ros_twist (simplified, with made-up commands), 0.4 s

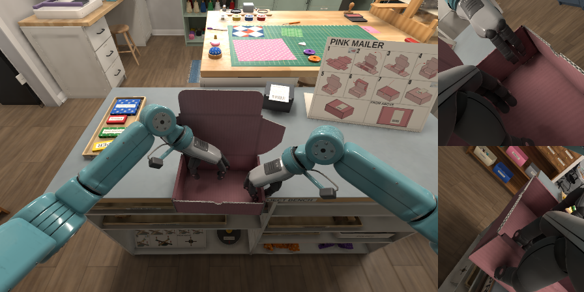R 419 -111 841, 1 0 -100, 5 100 0, 3, tips 18 37 123, 25 55 125, 5 56 125. L 474 31 851, -5 -1 -100, -4 100 -1, 50, tips 15 -14 125, 21 -79 126, 4 -79 125. Base. Head 0 48. Camera 159 0 1330, 67 0 -74, 0 -100 0

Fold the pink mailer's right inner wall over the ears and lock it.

right_twist: {linear: {x: 0.000, y: 0.000, z: 0.000}, angular: {x: 0.00, y: 0.00, z: 0.00}}
right_gripper: {position: 0.000}
right_thumb: {thumb_x: 0.002, thumb_y: 0.002, thumb_z: -0.001}
right_index: {index_x: 0.000, index_y: -0.004, index_z: -0.003}
right_middle: {middle_x: 0.000, middle_y: 0.000, middle_z: 0.000}
left_twist: {linear: {x: 0.008, y: -0.086, z: 0.050}, angular: {x: -0.04, y: -0.08, z: -0.03}}
left_gripper: {position: 0.036}
left_thumb: {thumb_x: 0.002, thumb_y: -0.019, thumb_z: 0.000}
left_index: {index_x: 0.002, index_y: 0.023, index_z: 0.000}
left_middle: {middle_x: 0.000, middle_y: 0.019, middle_z: 0.000}
cmd_vel: {linear: {x: 0.000, y: 0.000}, angular: {z: 0.000}}
head: {pan: 0.00, tilt: 0.00}
